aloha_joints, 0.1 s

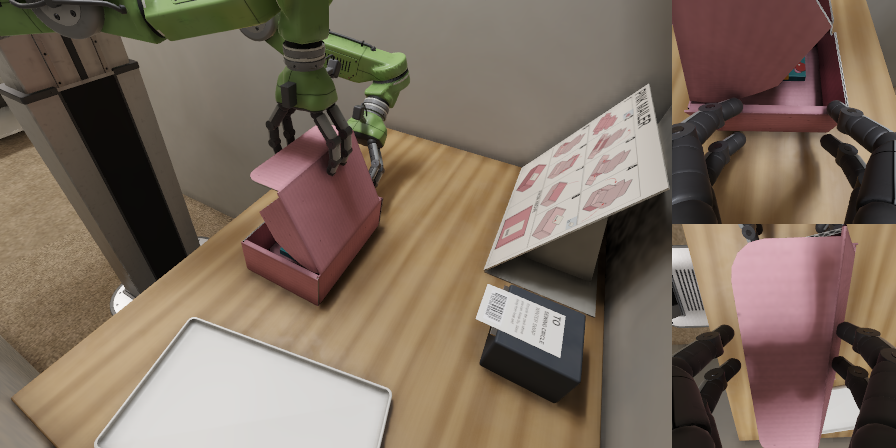R joints -25 13 71 18 44 -125 69, 551 22 996, 2 0 -100, 100 0 2, 92, tips 18 -53 147, 18 55 146, -18 55 146, -18 -53 147. L joints 15 15 41 22 82 -113 19, 564 139 876, 1 -73 -68, -100 0 -1, 76, tips 18 46 147, 18 -45 147, -18 -46 147, -18 46 147. Torso joints 779. Base. Camera 854 -410 1318, -36 64 -68, 86 51 3
[0.254, 0.268, 0.720, 0.392, 1.436, -1.971, 0.330, 0.60, 0.018, 0.046, 0.147, 0.018, -0.045, 0.147, -0.018, -0.046, 0.147, -0.018, 0.046, 0.147, -0.438, 0.225, 1.243, 0.308, 0.764, -2.187, 1.205, 0.73, 0.018, -0.053, 0.147, 0.018, 0.055, 0.146, -0.018, 0.055, 0.146, -0.018, -0.053, 0.147, 0.779, 0.000, 0.000, 0.000]

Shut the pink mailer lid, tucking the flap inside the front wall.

[0.246, 0.279, 0.696, 0.389, 1.410, -1.954, 0.322, 0.65, 0.017, 0.046, 0.147, 0.018, -0.052, 0.147, -0.018, -0.046, 0.146, -0.018, 0.045, 0.147, -0.452, 0.140, 1.286, 0.326, 0.768, -2.180, 1.215, 0.71, 0.018, -0.052, 0.147, 0.018, 0.052, 0.147, -0.018, 0.052, 0.146, -0.018, -0.052, 0.147, 0.779, 0.000, 0.000, 0.000]
